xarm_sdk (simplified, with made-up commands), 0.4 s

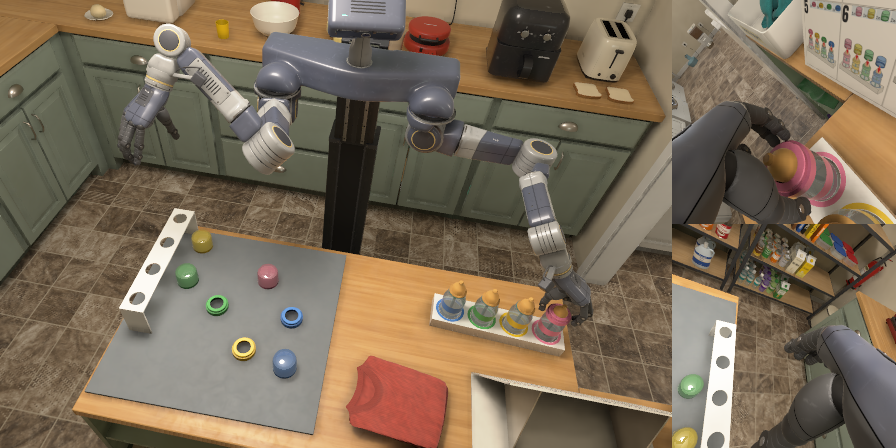R 400 -413 405, 0 0 -100, 91 -42 0, 96, tips 15 -12 123, 21 106 124, 4 106 125, -13 107 122, -28 104 102. L 452 607 127, 0 0 -100, -26 -97 0, 64, tips 15 -7 124, 23 -86 125, 7 -86 125, -10 -40 66, -21 -39 59. Base. Camera 1198 104 1113, -68 -7 -73, -17 98 7
right.set_servo_cartesian([400.0, -412.9, 404.9, 179.9, -0.2, 64.9])
right.set_gripper_position(850)
right.move_thumb(15.0, -12.0, 123.1)
right.move_index(21.1, 105.7, 124.2)
right.move_middle(4.0, 106.3, 125.3)
right.move_ring(-12.5, 106.7, 121.6)
right.move_little(-28.1, 104.4, 102.2)
left.set_servo_cartesian([451.7, 606.9, 127.5, 180.0, -0.2, -15.2])
left.set_gripper_position(565)
left.move_thumb(14.9, -7.1, 124.3)
left.move_index(23.4, -86.1, 125.3)
left.move_middle(6.8, -85.9, 125.2)
left.move_ring(-9.7, -40.0, 65.7)
left.move_little(-21.3, -38.8, 59.2)
base.move(0.0, 0.0, 0.0)

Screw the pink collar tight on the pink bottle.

right.set_servo_cartesian([400.1, -412.9, 405.2, 179.9, -0.3, 64.9])
left.set_servo_cartesian([452.7, 607.5, 129.0, 180.0, -0.1, 31.0])
left.set_gripper_position(514)
left.move_thumb(14.9, -11.1, 124.3)
left.move_index(23.4, -82.1, 125.3)
left.move_middle(5.8, -81.9, 125.2)
left.move_ring(-9.8, -39.9, 65.7)
left.move_little(-20.5, -38.9, 58.5)
